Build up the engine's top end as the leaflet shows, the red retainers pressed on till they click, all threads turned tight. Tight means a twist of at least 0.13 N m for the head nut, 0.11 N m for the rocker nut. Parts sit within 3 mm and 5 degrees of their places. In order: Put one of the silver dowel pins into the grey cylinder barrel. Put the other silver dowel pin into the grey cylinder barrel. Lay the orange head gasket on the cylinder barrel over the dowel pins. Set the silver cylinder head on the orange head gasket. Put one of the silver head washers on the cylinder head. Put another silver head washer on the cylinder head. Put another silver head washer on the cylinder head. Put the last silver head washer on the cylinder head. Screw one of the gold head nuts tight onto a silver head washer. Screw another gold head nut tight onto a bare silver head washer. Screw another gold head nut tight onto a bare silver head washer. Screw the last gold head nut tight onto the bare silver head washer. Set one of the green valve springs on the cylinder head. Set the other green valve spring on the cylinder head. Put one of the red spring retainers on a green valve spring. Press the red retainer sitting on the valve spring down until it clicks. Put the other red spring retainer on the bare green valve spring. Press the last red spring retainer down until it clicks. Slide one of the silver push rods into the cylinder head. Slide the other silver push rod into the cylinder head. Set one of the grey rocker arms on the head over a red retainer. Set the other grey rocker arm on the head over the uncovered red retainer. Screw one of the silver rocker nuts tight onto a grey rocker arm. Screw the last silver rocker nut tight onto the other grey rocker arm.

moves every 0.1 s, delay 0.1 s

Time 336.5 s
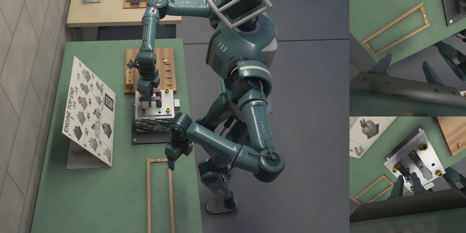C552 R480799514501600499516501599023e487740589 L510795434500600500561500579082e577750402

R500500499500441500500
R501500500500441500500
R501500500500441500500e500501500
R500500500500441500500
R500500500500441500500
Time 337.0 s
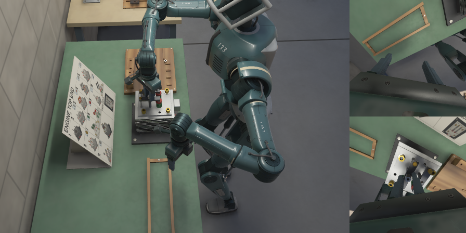C552 R480799514501600499419501559023e487741589 L510795434500600500561500579082e577751402

R500500500500442500500
R500500500500442501500e500500500
R501500500500441500500
R501500500501441500500
R501501500500441500500
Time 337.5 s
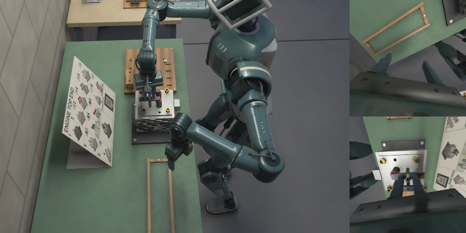C552 R481799514501600499410501457023e487743588 L510795434500600500561500579082e577751402

R500500500500441500500e500500500
R500500501500441500500
R500500500500441500500
R500500500500441500500
R500500501500441500500e500500501
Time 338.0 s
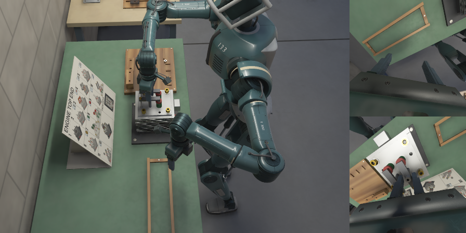C552 R481799514501600499497499400023e487744589 L510795434500600500561500579082e577751402

R500500501500442500500
R500500500500445500492
R500500500500465500500
R500500500500487500492
hold
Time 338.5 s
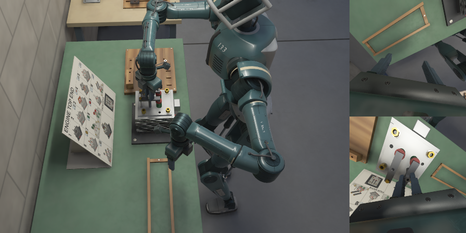C552 R481799514501600500573499432015e487745589 L510795434500600500561500579082e577751402

R500500499500504500494
R500500499500524500500e500498499
R500500499499546500494
R500500499499557500500e500496500
R500500499500559500500
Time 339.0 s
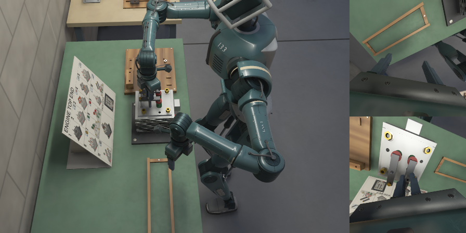C552 R481799514501600499536499407013e487744589 L510795434500600500561500579082e577750402

R500500499500559500500
R500500499500559500500
R500500499500559500500e500497499
R500500500500559500500
R500500500500559500500
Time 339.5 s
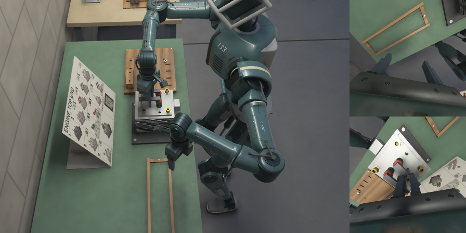C552 R481799514501600499435500424013e487743589 L509795434500600500561500579082e577750402

R500500500500559500500e500497498
R500500500500559500500 Le499503500
R500500500500560500500e501495500
R500500500500559500500 Le500502500
R500500500500559500500
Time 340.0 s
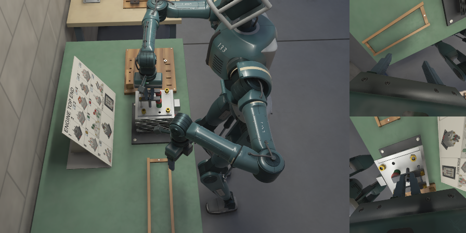C552 R480799514501600499403501523013e487741588 L510795434500600500561500579082e577752402

R500500500500559500500
R500500500500559500500
R500500500500559500500
R501500500500559500500e500497500
R501500500500559500500
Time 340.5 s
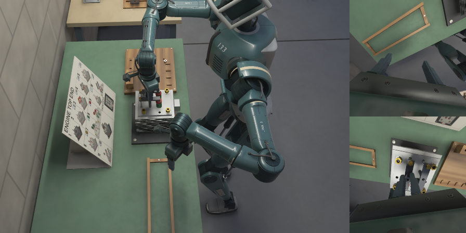C552 R480799514501600499476501597013e487740588 L509795434500600500561500579082e577750402

R501500500500559500500
R501500500500559500500e501494501
R501500500500559501500
R501500500500559501500
R501500500499555500510
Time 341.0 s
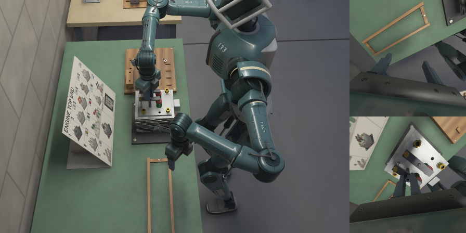C552 R480799514501600500575500567013e488738588 L510795434500600500561500579082e577751402

R501500500499535500500
R500500500500513500500e500497499
hold
hold
hold
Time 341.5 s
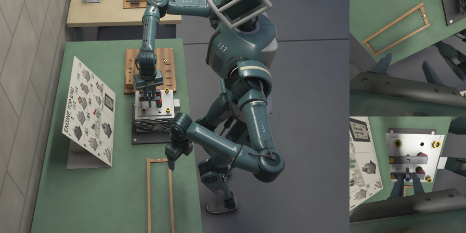C552 R480799514501600499595499530023e488737588 L510795434500600500561500579082e577750402

hold
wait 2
R500500500500477500500
R499500500500454500500
R499500500500445500500e500502500
R499500500500443500500
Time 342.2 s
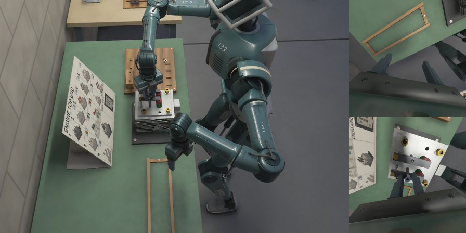C552 R480799514501600499574500567023e488738589 L510795434500600500561500579082e577751402

R500499499500443500500
R500500499500444500500
R500500500500444500500e500501500
R500500500500443500500
R500500499500443500500
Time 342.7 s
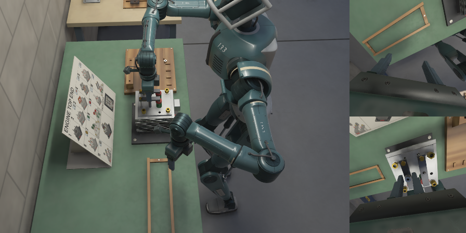C552 R480799514501600499479501598023e487740589 L510795434500600500561500579082e577751402

R501501499500443500500
R501500500500443500500e500501500
R500500500500443500500
R500500500500443501500
R500500500500444501500
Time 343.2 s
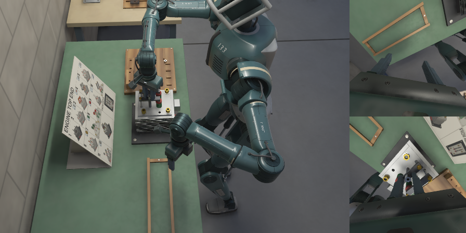C552 R480799514501600499405502530023e487742589 L510795434500600500561500579082e577751402

R501500500501444500500e500501499
R501500500501444500500
R501500500500443500500
R500500500500444500500e500501501
R500500501500444500500
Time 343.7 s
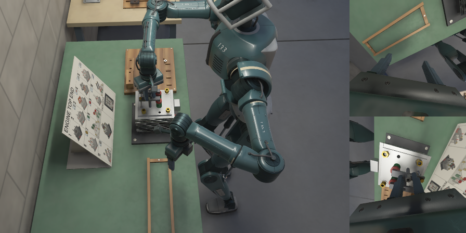C552 R481799514501600499426500432023e487743589 L510795434500600500561500579082e577751402

R500500500500448500492
R500500500500467500500
R500500500500487500500
hold
hold
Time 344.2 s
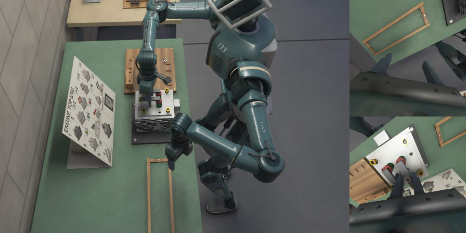C552 R481799514501600499479499402023e487744589 L510795434500600500561500579082e577751402

R500500500500500500492
R500500500500500500493
hold
R500500500500504500500
R500500500500523500500e500497499
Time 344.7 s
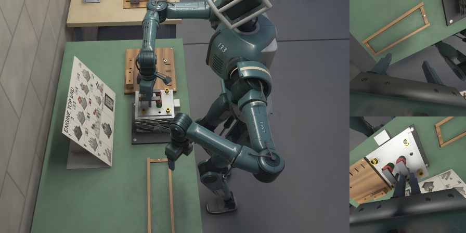C552 R481799514501600499478499402013e487744589 L510795434500600500561500579082e577751402

R500500500500543500494
R500500500500553500500
R500500500500555500500e500498498
R500500500500556500500
R500500500500555500500e500497498
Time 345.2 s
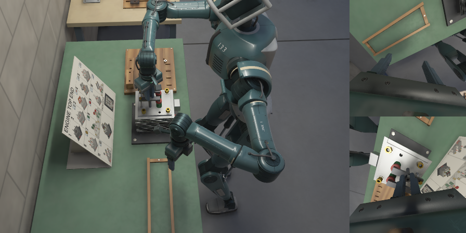C552 R480799514501600499413500450013e487743589 L509795434500600500561500579082e577750402

R500500500500555500500
R500500500500556500500e500497499
R500500500500555500500 Le499503500
R500500501500555500500e500497499
R500500501500555500500 Le499502500
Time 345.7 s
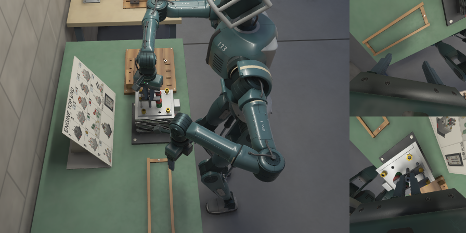C552 R480799514501600499412501548013e487742588 L510795434500600500561500579082e577750402

R500500501500556500500e501493501
R501500501500555500500
R501500500500555500500
R501500500500555500500
R501500500500555500500e500496501
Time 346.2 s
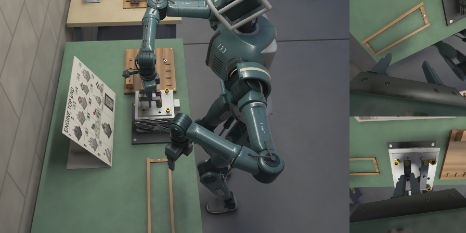C552 R480799514501600499495501600013e487740588 L509795434500600500561500579082e577752402

R501500500500555500500
R501500500499555500500
R501500500499555500500e501494502
R501500500500552500500
R501500500500533500500
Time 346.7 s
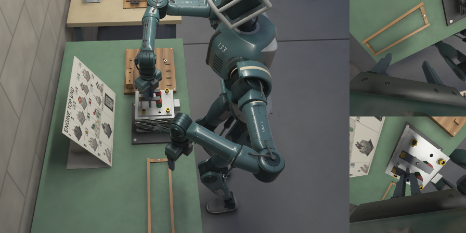C552 R480799514501600499582500557013e488737589 L510795434500600500561500579082e577751402

R500500499500513500500
hold
hold
R500500500500501500510
hold
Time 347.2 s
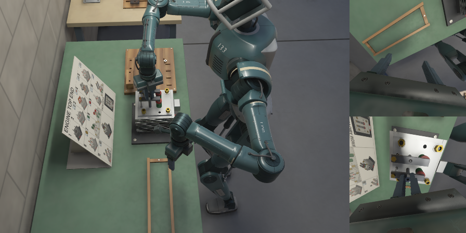C552 R480799514501600500592499540014e488737588 L510795434500600500561500579082e577751402

R500500500
hold
R500499500
R500490500
R501481503500498500500
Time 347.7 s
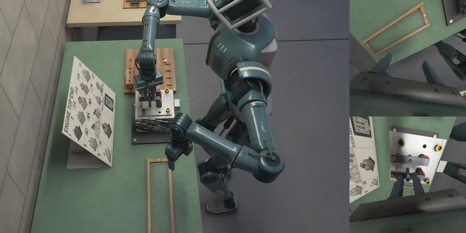C552 R480797514501600500592499539023e488737588 L510795434500600500561500579082e577751402

R502482517500488500500
R504489533500476500500
R506500544500465500500
R507508549500458500500e504506549
R507514551500454500500e508507552
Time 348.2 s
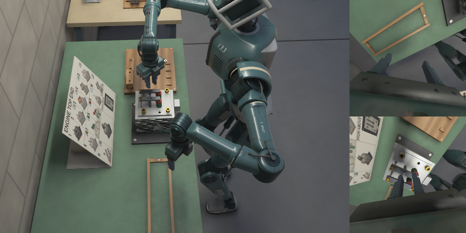C552 R483794532500600499563501578023e489736607 L510795434500600500561500579082e577751402

R507517551501453500500
R508519551501453500500
R507519549501454499500
R507520550501453499500
R507521549501453500500
